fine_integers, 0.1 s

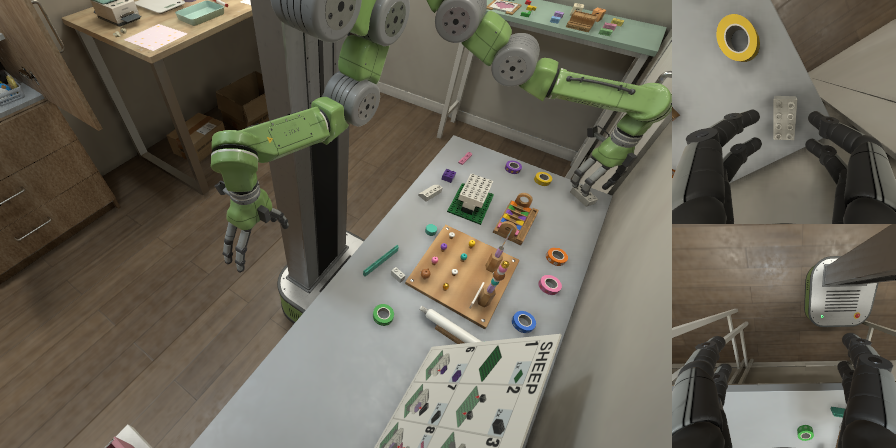R 51 -406 102, 0 0 -100, 0 100 0, 126, tips 18 -74 147, 18 74 147, -18 74 147, -18 -74 147. L 634 299 54, -1 0 -100, 54 84 -1, 54, tips 18 34 146, 18 -35 147, -18 -35 147, -18 35 147. Base. Camera 506 -731 786, -38 52 -76, 81 58 0
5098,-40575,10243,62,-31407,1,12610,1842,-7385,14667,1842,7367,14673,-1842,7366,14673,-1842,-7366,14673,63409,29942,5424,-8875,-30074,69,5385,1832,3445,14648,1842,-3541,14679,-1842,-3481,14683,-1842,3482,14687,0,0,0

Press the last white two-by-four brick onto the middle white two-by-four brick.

5105,-40583,10240,61,-31404,-8,12610,1842,-7381,14669,1842,7362,14675,-1842,7362,14674,-1842,-7362,14675,63465,29917,4622,-8889,-30116,-54,2611,1832,1845,14248,1842,-1241,14079,-1842,-1181,14083,-1842,1182,14087,0,-6,0
